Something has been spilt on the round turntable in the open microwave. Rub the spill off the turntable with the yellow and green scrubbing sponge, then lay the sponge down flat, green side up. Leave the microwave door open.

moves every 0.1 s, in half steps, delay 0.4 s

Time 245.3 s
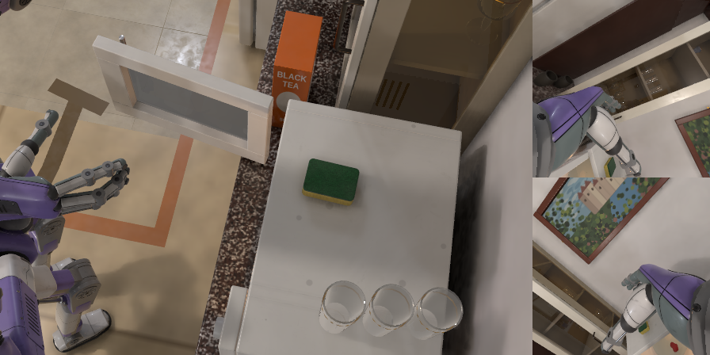C567 R454694339561515578579496439096t515488623i521606624m504606625r487607622e433731264 L452715454565487425424484437096t515512623i521394624m504394625r487393622e380790477

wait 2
Ri501500500r500489501
Ri502500500m501500500r500458494
Ri502500500m502500500r502437467
Rm502500500r503450448
Rr502479458
Rr501497480
Rr500499493
Rr500500495
hold
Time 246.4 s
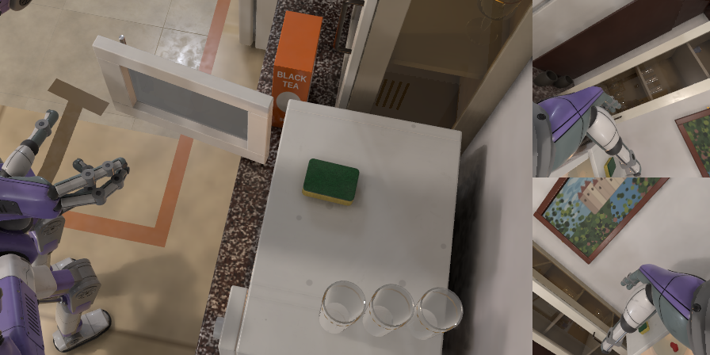C567 R454694339560515578579496439096t515488623i523605624m506606625r489543590e433731264 L452715454565487425424484437096t515512623i521394624m504394625r487393622e380790477

R504500500497500501500
R513502501491498499500
R522504502487496499500
R531508502482494499500
R537510504477494500500e512516500
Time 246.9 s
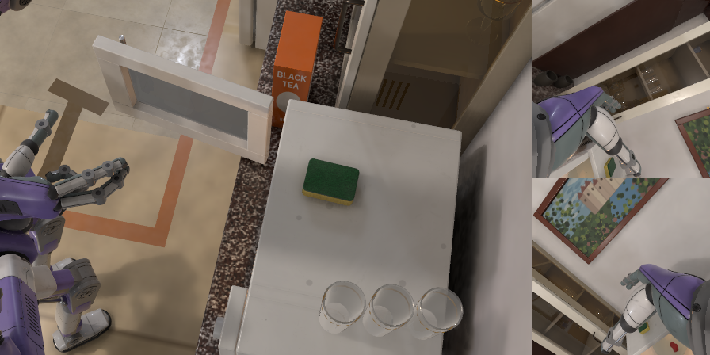C567 R454694339560515578579496439096t515488623i523606624m506606625r490540567e433731264 L452715454565487425424484437096t515512623i521394624m504394625r487393622e380790477

R544514505470492499500e513518501
R553518506465490496500e523524504
R563524507461488495500e531528507
R569530509456488495500e532528509
R573538511453486493500e535534511
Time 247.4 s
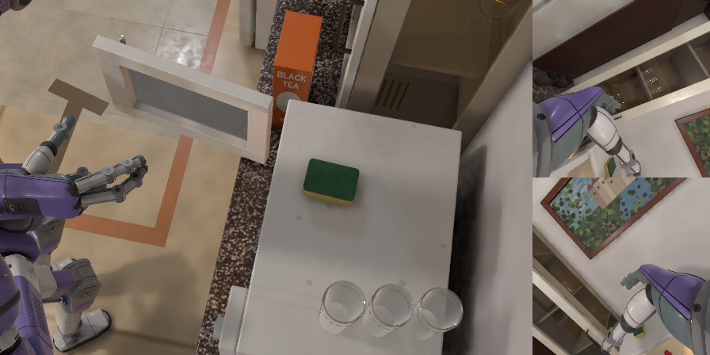C567 R460695339557526578582487444096t515488623i523606624m506606625r490540566e436734264 L452715454565487425424484437096t515512623i521394624m504394625r487393622e380790477

R579546512449482493500e536536514
R582552514445480491500e535536516
R585562518442478489500
R584570522440476488500
R582576526436474486500e533538522
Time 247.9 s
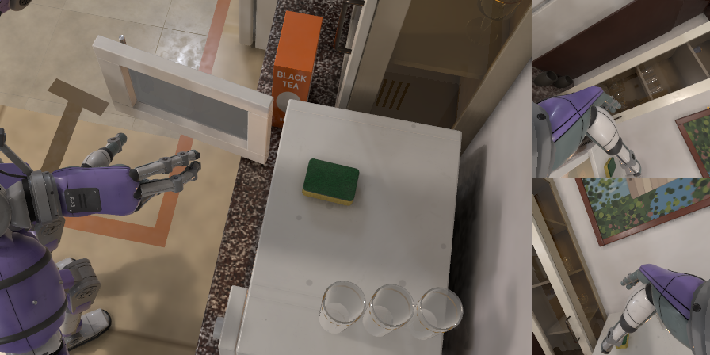C567 R477704341550552569586466462096t515488623i523606624m506606625r490540566e444742266 L452715454565487425424484437096t515512623i521394624m504394625r487393622e380790477

R580582529435472485500e536538526 Le500498500
R574584532436470483500e537538531
R569586536436468483500e535542530
R565590539435466480500e532538533
R557588541438466479500e529536533
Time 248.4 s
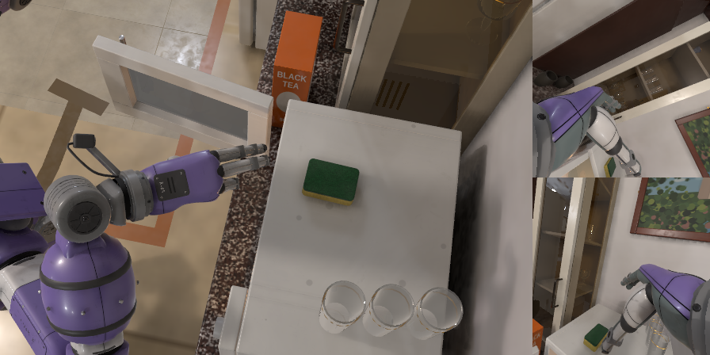C567 R499722345545579543585448506096t515488623i523606624m506606625r490540566e454752271 L452715454565487425424484437096t515512623i521394624m504394625r487393622e380790477

R550586541440464480500e526534531
R543580542442464480500e522532529
R536574542447466480500
R528566540453468481500
R522560537457470482500
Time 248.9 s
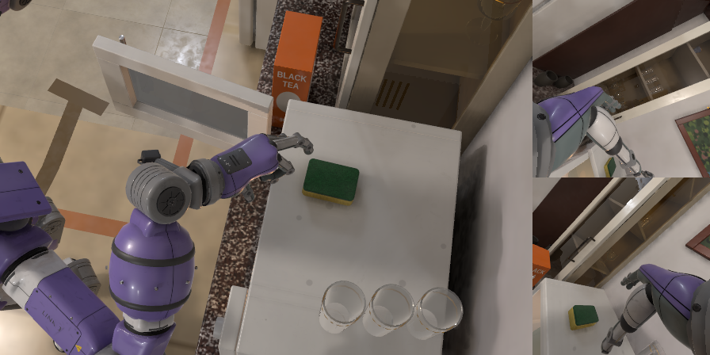C567 R517745353551586507568456559096t515488623i523606624m506606625r490540566e462762279 L452715454565487425424484437096t515512623i521394624m504394625r487393622e380790477

R517552534463472485500
R513542529470476487500
R509534524476482490500
R506526517482488492500
R503514511490492494500
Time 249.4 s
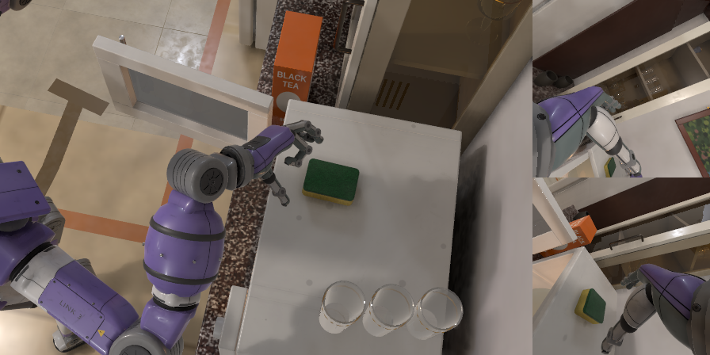C567 R526762362564575487541480589096t515488623i523606624m506606625r490540566e468770287 L452715454565487425424484437096t515512623i521394624m504394625r487393622e380790477

R502506504497496498500
hold
hold
R513518498t500501500i500497501m500499500
R528536496t500506501i500492501m500493500
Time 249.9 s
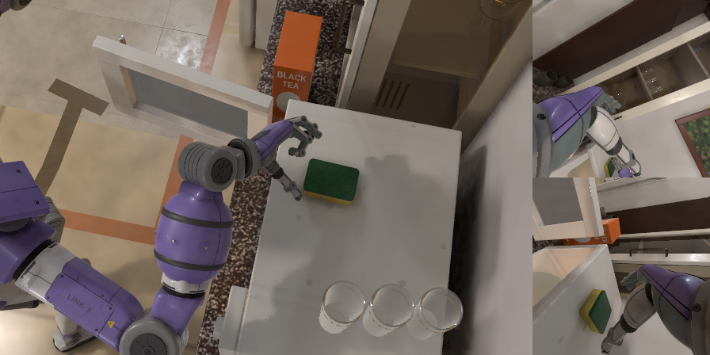C567 R530772368575564482524500597096t515488623i523606624m506606625r490540566e470773291 L452715454565487425424484437096t515512623i521394624m504394625r487393622e380790477

R535544495t500512501m500488500
R534542497t500508501i501495500m500489500
R527538497t500505500i501496500m500495500
R523532497t500503500i500497500
R518526497t500510501i500494501m500496500r500500498
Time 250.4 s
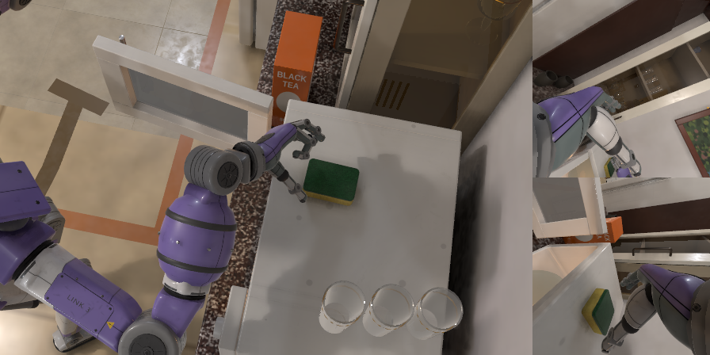C567 R532774368575564483523500597096t515488623i523604625m506606625r490540566e469774290 L452715454565487425424484437096t515512623i521394624m504394625r487393622e380790477

R514522496t500502500i500499500m500499500r500500499
R508514498t500498500
R503504499r500500501
Rt500498500
Rt500502500i500498500m500497500
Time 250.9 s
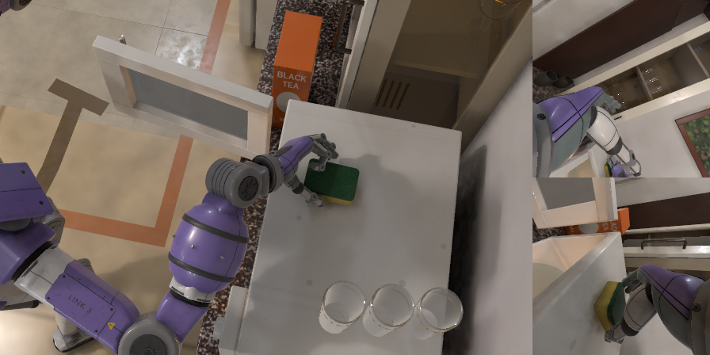C567 R540785367574564482523500597077t515502625i524593626m506593625r490540566e468777290 L452715454565487425424484437096t515512623i521394624m504394625r487393622e380790477

Rt500508500i500492500m500492500
Rt500511500i500488500m500488500
Rt500510500i500489500m500488500
Rt500510500i500489500m500490500
Rt500510500i500495500m500495500
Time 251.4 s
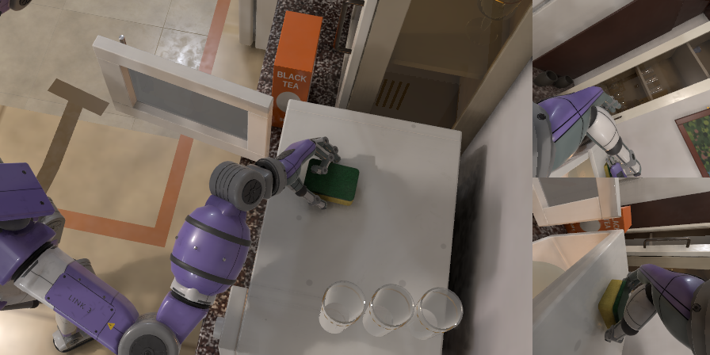C567 R541787367575564483523500597077t515501625i524593625m506592625r490540566e468777290 L452715454565487425424484437096t515512623i521394624m504394625r487393622e380790477

Ri500495500m500496500
Rt501504499m500496499
Rt501516497i499489498m500490497r500500497
Rt502529494i498483497m500484495
Rt502531493i498482497m500483496r500500497
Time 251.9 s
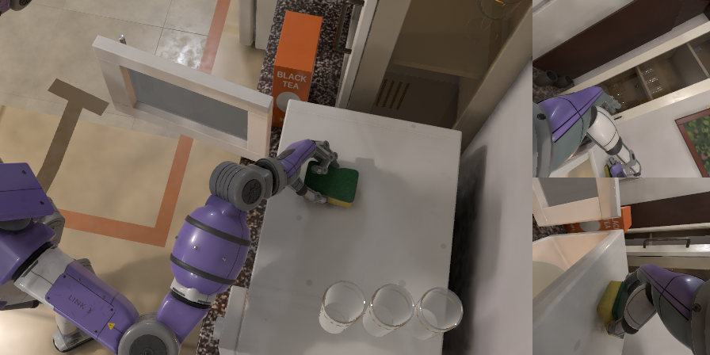C567 R541787367575564483523500597052t515512625i524580626m506579626r490540566e468777290 L452715454565487425424484437096t515512623i521394624m504394625r487393622e380790477

Rt502523494r500500497
Rt501513497i500490498m500492499
Rt501507499i500493499m500494500r500500497
Rt500504500i500495500m500496500r500501497
Rt500503500
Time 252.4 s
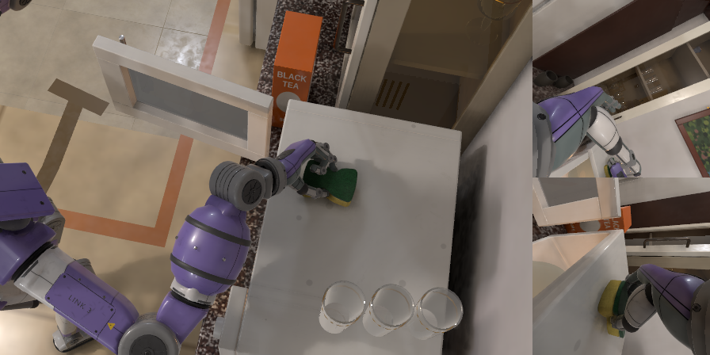C567 R541787367575564483523500597029t515525623i523570625m506569623r490540563e468777290 L452715454565487425424484437096t515512623i521394624m504394625r487393622e380790477

Rt500504500i500495500r500501498
Rt501504499i500495499m500497499r500501500
Rt501505499i500496499m500497500r500500501
Rt501505499r500500503
Rt500506500r500499503
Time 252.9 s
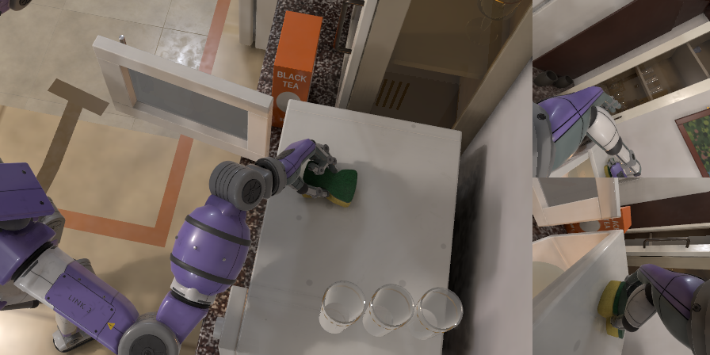C567 R541787367575564483523500597031t515522624i524569626m507567625r490541559e468777290 L452715454565487425424484437096t515512623i521394624m504394625r487393622e380790477

Rm499497499r500499503
R497490501t500506499i499496499r500499503
R491470504t501507499
R476462514500502500500m500497499r500500502
R450474526500508500500
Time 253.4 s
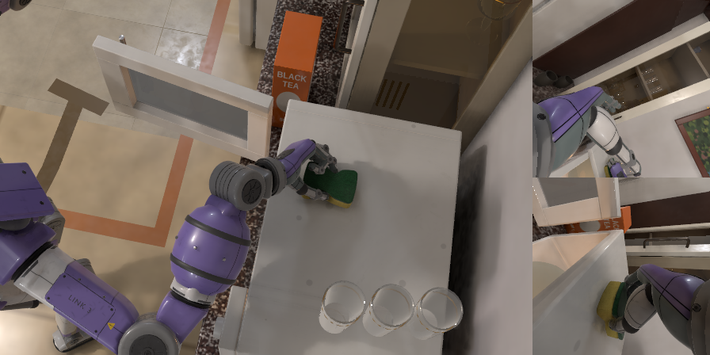C567 R541787367575564483523500597037t515517624i524570626m507568626r490541560e468777290 L452715454565487425424484437096t515512623i521394624m504394625r487393622e380790477

R426488538500514500500
R408494545500516500500r500500501
R401500549500516500500
R400502550500516500500
R404512548499516502500t500507499
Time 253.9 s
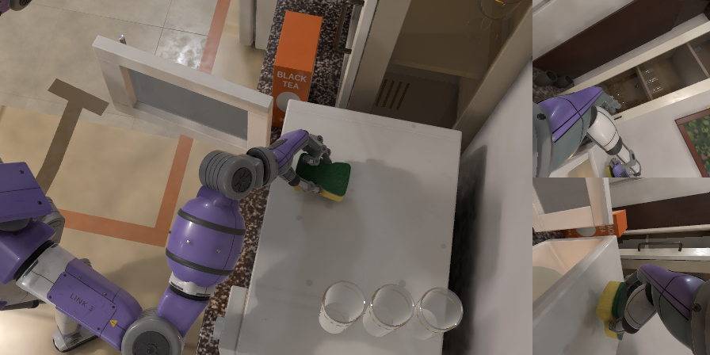C567 R535781370574564481525500597039t515515625i524570626m506568626r490540564e469777293 L452715454565487425424484437096t515512623i521394624m504394625r487393622e380790477

R413530537499518502500
R430556519499518502500
R451582501498516499500t500507500e485538510
R471598485498512499500
R481608477499510502500
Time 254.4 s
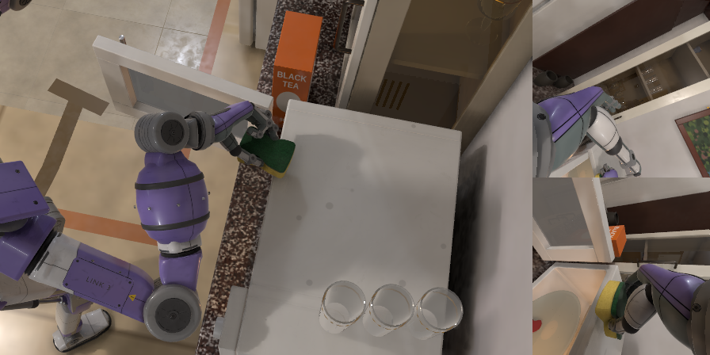C567 R510781382571564471539499592039t515515625i524570626m506568626r490540565e475784309 L452715454565487425424484437096t515512623i521394624m504394625r487393622e380790477

R486608473499510502500
R488608474500510500500
R493604473500510500500
R499606467500512500500e471518462
R514596457500510500500
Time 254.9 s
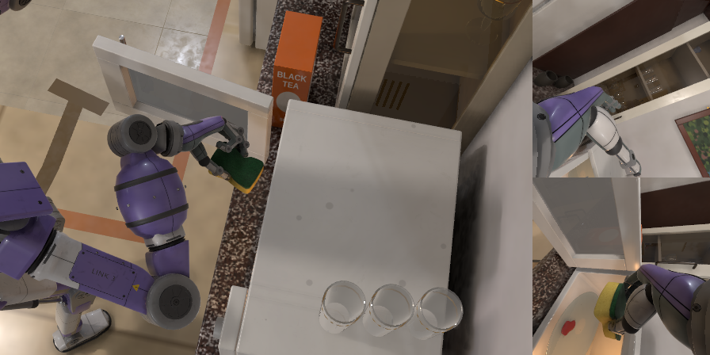C567 R498802381566564461551500586040t515514625i524570626m506568626r490540565e470794311 L452715454565487425424484437096t515512623i521394624m504394625r487393622e380790477

R539580446500508500500
R563560444500508500500
R585542455500508500500
R598524468502508501500
R605514476502506501500
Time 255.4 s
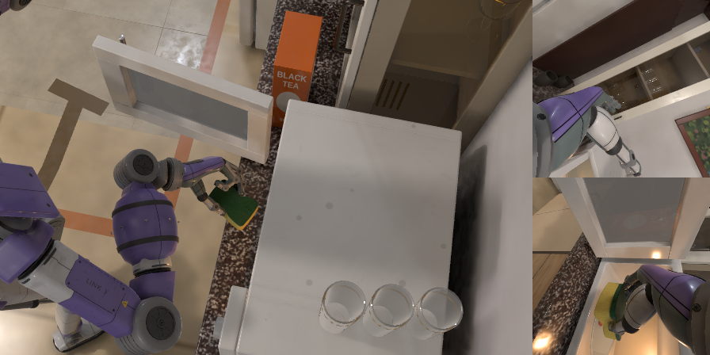C567 R497830372562564454559500581040t515514625i524570626m506568626r490540565e462800300 L452715454565487425424484437096t515512623i521394624m504394625r487393622e380790477

R595510484500506500500
R581510492500504500500
R557516499
R530524501e506504513
R511524502
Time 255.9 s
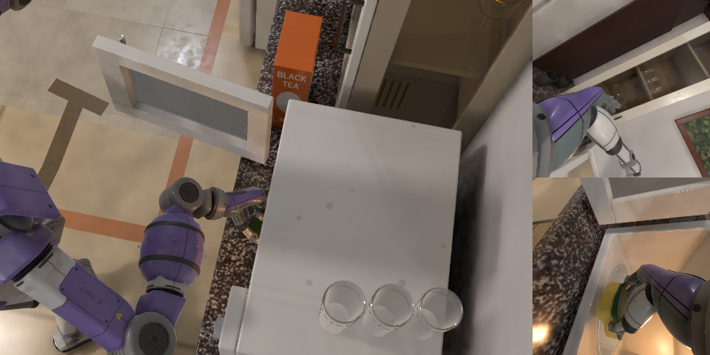C567 R519841361558564450565500576040t515514625i524570626m506568626r490540565e461795294 L452715454565487425424484437096t515512623i521394624m504394625r487393622e380790477

R502512501
R499506502
hold
hold
hold
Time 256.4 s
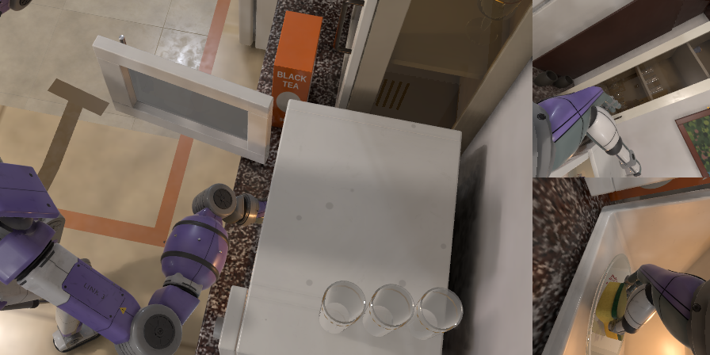C567 R532846360557564449567501575040t514514625i524570626m506568626r490540565e463796298 L452715454565487425424484437096t515512623i521394624m504394625r487393622e380790477

hold
hold
hold
hold
hold
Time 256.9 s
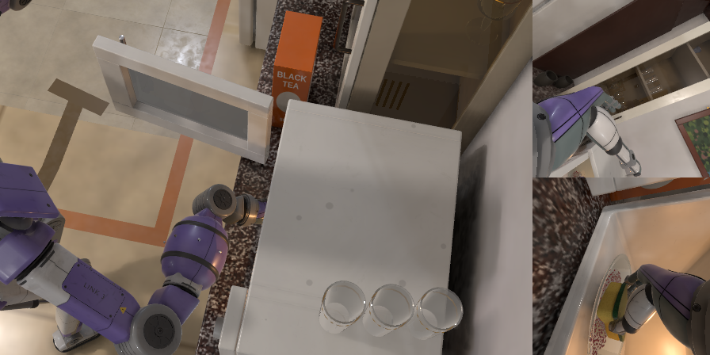C567 R532847360557564449566500575040t514514625i524570626m506568626r490540565e463796298 L452715454565487425424484437096t515512623i521394624m504394625r487393622e380790477

hold
hold
hold
hold
hold
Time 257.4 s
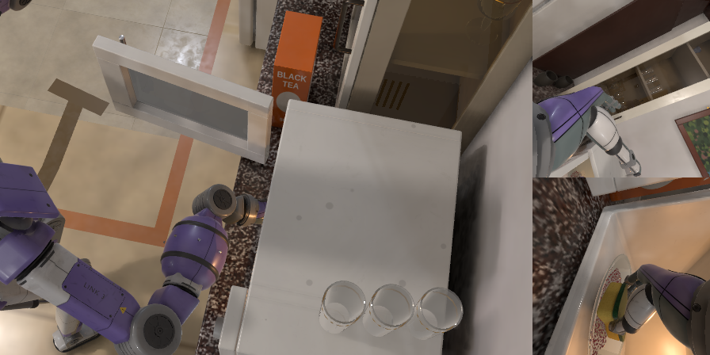C567 R532847360557564449566500575040t514514625i524570626m506568626r490540565e463796298 L452715454565487425424484437096t515512623i521394624m504394625r487393622e380790477

hold
hold
hold
hold
R527500490500504500500
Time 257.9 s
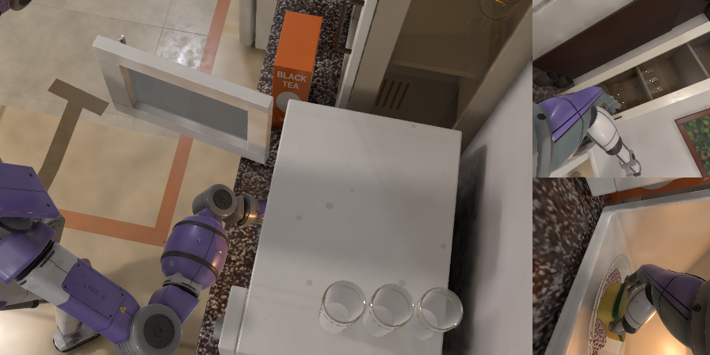C567 R532847360557564449566500575040t514514625i524570626m506568626r490540565e463796298 L452715454565487425424484437096t515512623i521394624m504394625r487393622e380790477

R551500481
R557500478500504500500
R546500481500504500500
R514500488500506500500
R480500491501506498500
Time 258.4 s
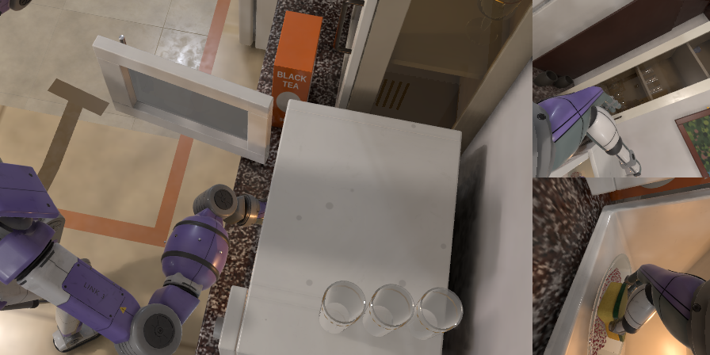C567 R534847359557564448567500574040t514514625i524570626m506568626r490540565e463796298 L452715454565487425424484437096t515512623i521394624m504394625r487393622e380790477

R450500494501506498500
R431500494500508500500
R423500496500510500500
R424500495500510500500e489502487
R433500495499508502500
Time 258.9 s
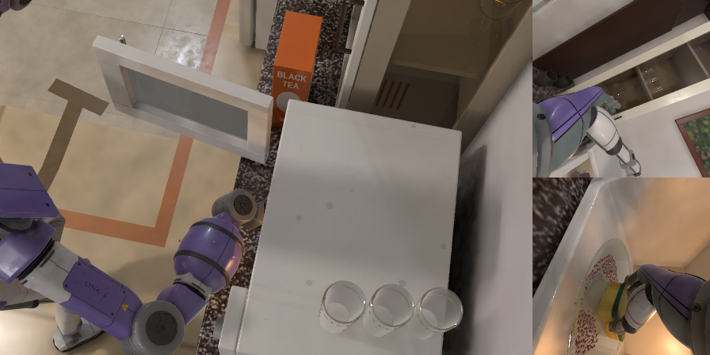C567 R540846355554564446571500571040t514514625i524570626m506569626r490540565e464796299 L452715454565487425424484437096t515512623i521394624m504394625r487393622e380790477

R444500497499506502500
R474500505500500500500
R508498514500494500500
R543496530500484500500
R569498541500476500500
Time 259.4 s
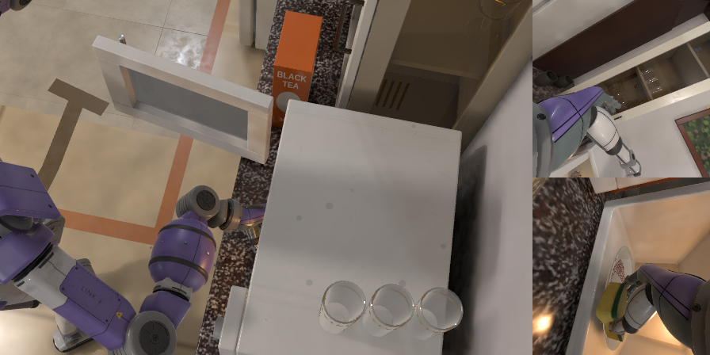C567 R522846354550565442575500566040t514514625i524570626m506569626r490540565e461796294 L452715454565487425424484437096t515512623i521394624m504394625r487393622e380790477

R580498545500472500500
R584498547500470500500
R577500543500472500500
R566502537501476498500e520490528
R544504528503482499500
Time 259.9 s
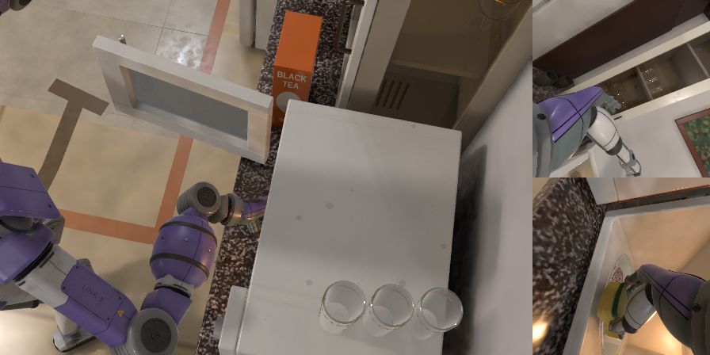C567 R526846359555564447569500573040t514514625i524570626m506569626r490540565e462797297 L452715454565487425424484437096t515512623i521394624m504394625r487393622e380790477

R517504519502488501500
R481502517500492500500
R450502517
R431502518500498500500
R425500516
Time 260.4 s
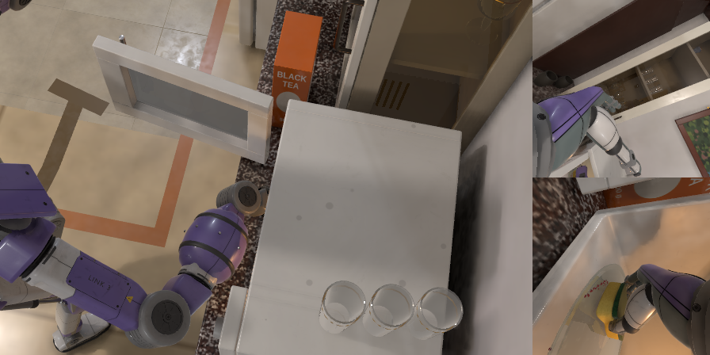C567 R545846370566564460552500586040t514514625i524570626m506569626r490540565e467795304 L452715454565487425424484437096t515512623i521394624m504394625r487393622e380790477

R421498507500504500500
R418496498500510500500
R412486492500512500500
R403474491500512500500e487508490
R405464492500512500500e492508498
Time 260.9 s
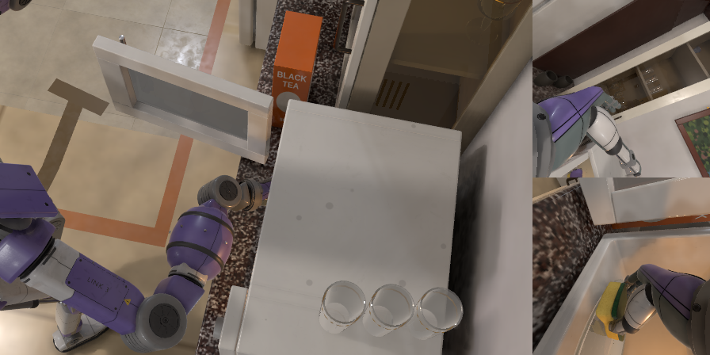C567 R532846375567564463548500588040t514514625i524570626m506569626r490540565e465797302 L452715454565487425424484437096t515512623i521394624m504394625r487393622e380790477

R408454494500512500500e494512506
R427436498497510501500e502508513
R449418500
R470412503
R479412504
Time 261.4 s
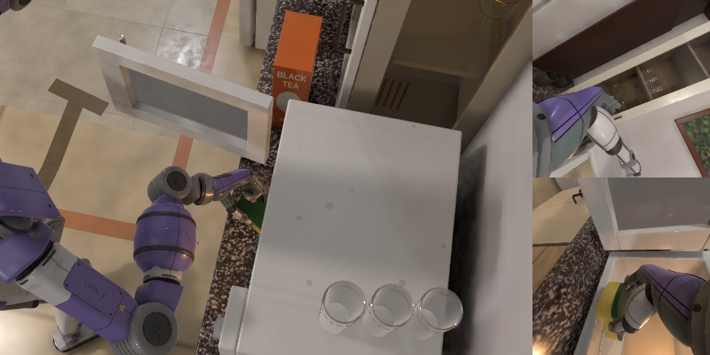C567 R508841373564565458556499583040t514514625i524570626m506569626r490540565e461800299 L452715454565487425424484437096t515512623i521394624m504394625r487393622e380790477

R486432504
R493456503
R499478502
R500492500
hold
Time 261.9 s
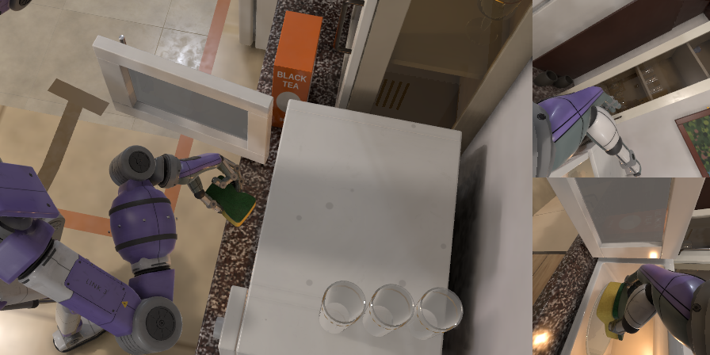C567 R494821373562565455559500581040t514514625i524570626m506569626r490540565e463800303 L452715454565487425424484437096t515512623i521394624m504394625r487393622e380790477

hold
R506474510500496500500
R509444520500492500500e523480523
R513420529500490500500e533472534
R516406535500486500500
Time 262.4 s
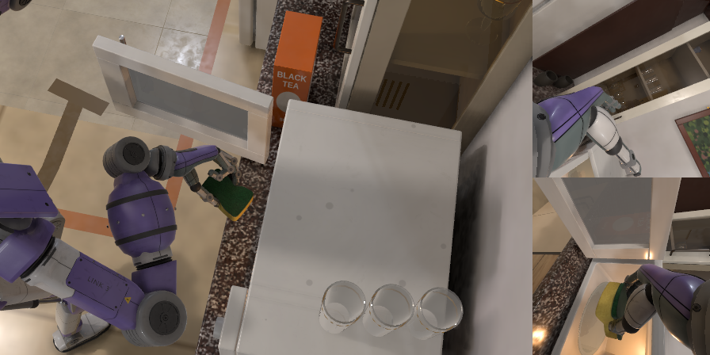C567 R494815374561564454559501581040t514514625i524570626m506569626r490540565e465799305 L452715454565487425424484437096t515512623i521394624m504394625r487393622e380790477

R521400536500484500500
R527404530500484500500
R545416515502484501500
R564434498501482498500
R582462476501482498500
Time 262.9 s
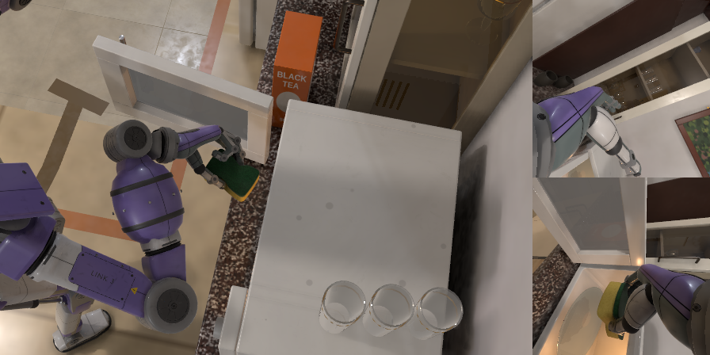C567 R496800379565564459553500585040t514514625i524570626m506569626r490540565e471794312 L452715454565487425424484437096t515512623i521394624m504394625r487393622e380790477

R591484461500484500500
R596496452500484500500
R600500450501484498500
R594502451501484498500
R585504455501486498500
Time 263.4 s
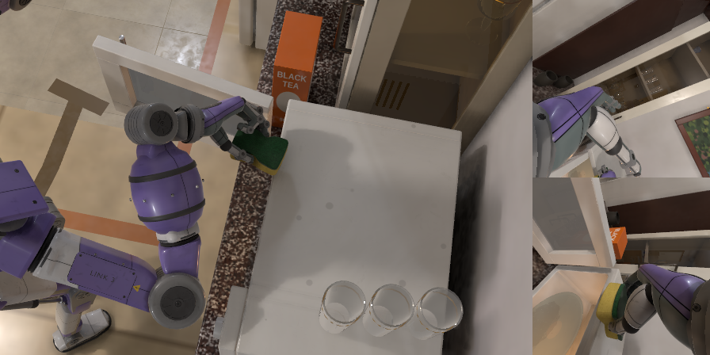C567 R510780382570564470539500592040t514514625i524570626m506568626r490540565e475784310 L452715454565487425424484437096t515512623i521394624m504394625r487393622e380790477

R564514466500490500500
R541524478500494500500
R522532490500496500500
R509530496
R501520498
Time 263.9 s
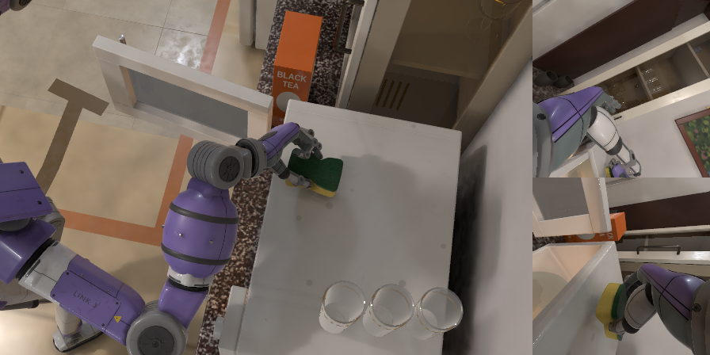C567 R535780370574564480526500597040t514514625i524570626m506568626r490540565e470778294 L452715454565487425424484437096t515512623i521394624m504394625r487393622e380790477

hold
R500502500
hold
Ri500497499
Rt501503500i500503501m500503500
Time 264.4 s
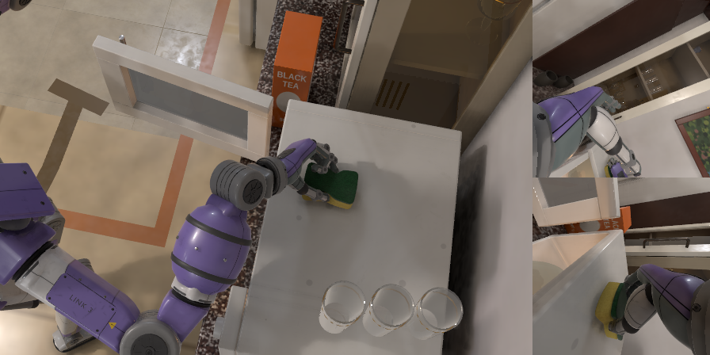C567 R541786367574565483523500597040t514514625i524570626m506569626r490540565e468779291 L452715454565487425424484437096t515512623i521394624m504394625r487393622e380790477

Rt501495500i500513501m500514500r500500501
Rt501490499i500519499m500520499
Rt500490499i500516498m500518498
Rm500511499
Rt500497500i500503500m500503500
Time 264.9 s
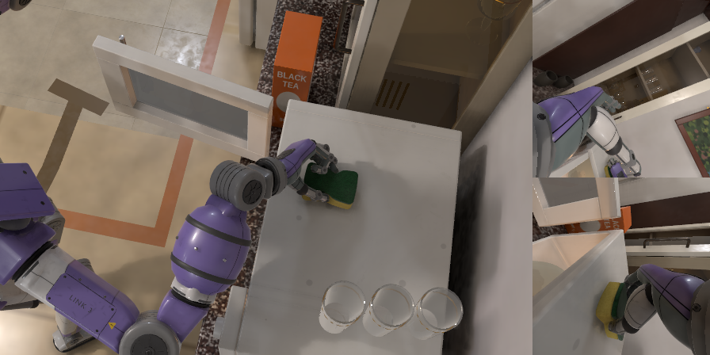C567 R541786367574564483523500597042t514513625i524572626m506570626r490540565e468779291 L452715454565487425424484437096t515512623i521394624m504394625r487393622e380790477

hold
R497496501t500499500i500501500m500501500
R485478502
R471454506t500499500
R456432511
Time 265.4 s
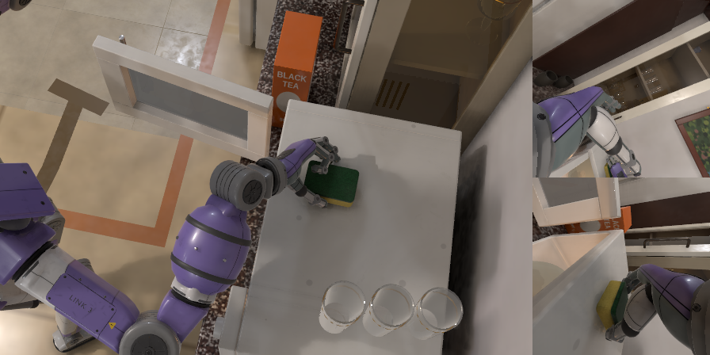C567 R541786367574565483523500597075t515502624i524592625m506592625r490540566e468779291 L452715454565487425424484437096t515512623i521394624m504394625r487393622e380790477

R448422513
R446424512
R454434510
R465448507
R478468506
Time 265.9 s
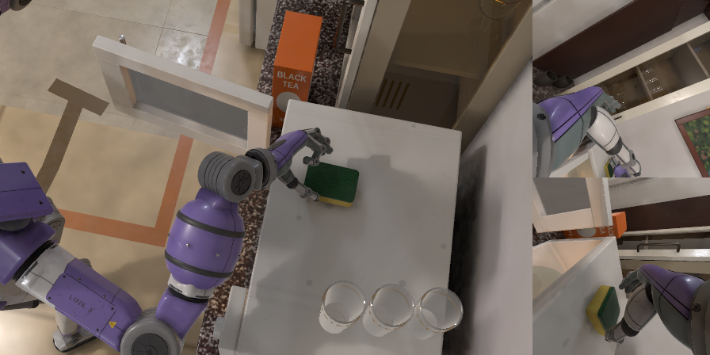C567 R535778368575564483523500597077t515501624i524593625m506593625r490540566e469776292 L452715454565487425424484437096t515512623i521394624m504394625r487393622e380790477

R488482505
hold
R500500500
hold
hold
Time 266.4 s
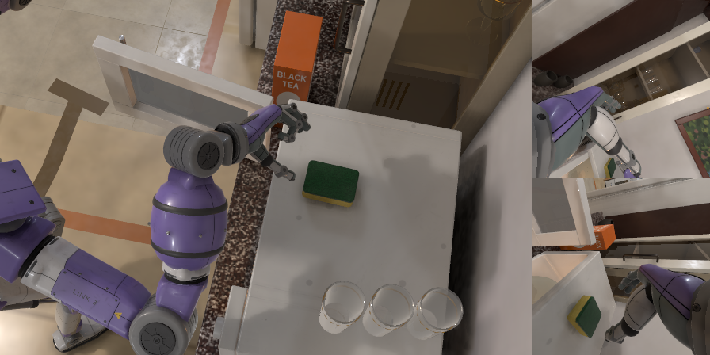C567 R524762371574564483523500597078t515500624i524593625m506593625r490540566e473772297 L452715454565487425424484437096t515512623i521394624m504394625r487393622e380790477

hold
hold
hold
hold
hold
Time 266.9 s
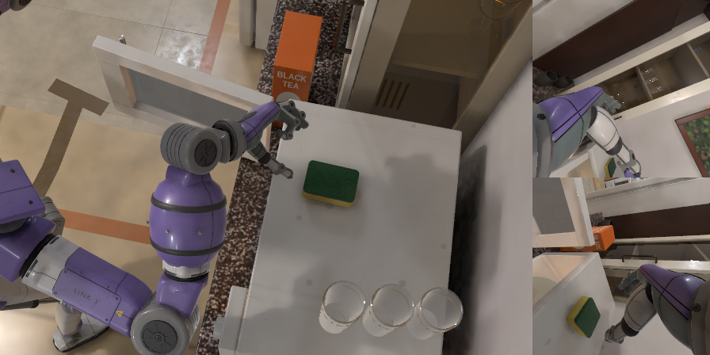C567 R524761371574565483523500597078t515500624i524593625m506593625r490540566e474772298 L452715454565487425424484437096t515512623i521394624m504394625r487393622e380790477

hold
hold
hold
hold
hold
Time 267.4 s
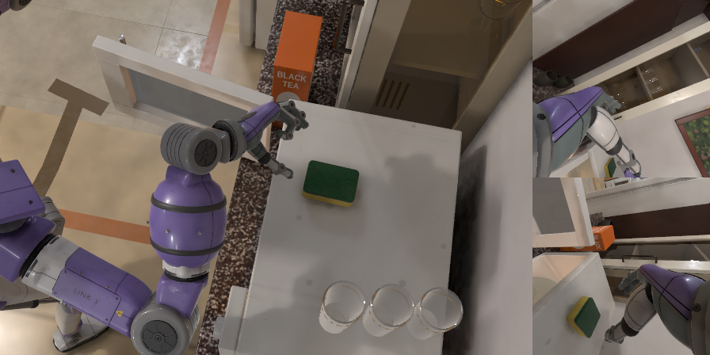C567 R524761371574565483523500597078t515500624i524593625m506593625r490540566e474772298 L452715454565487425424484437096t515512623i521394624m504394625r487393622e380790477

hold
hold
hold
hold
hold
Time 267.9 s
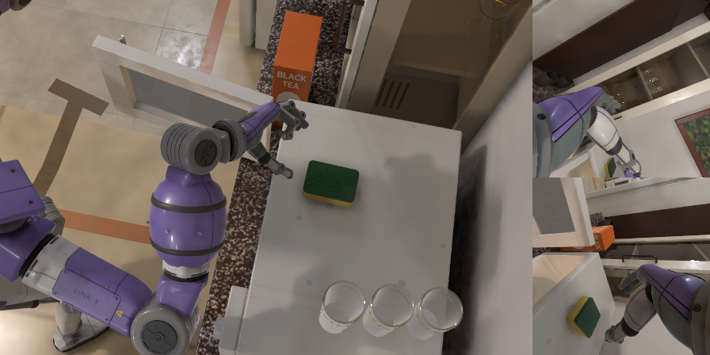C567 R524761371574565483523500597078t515500624i524593625m506593625r490540566e474772298 L452715454565487425424484437096t515512623i521394624m504394625r487393622e380790477

done
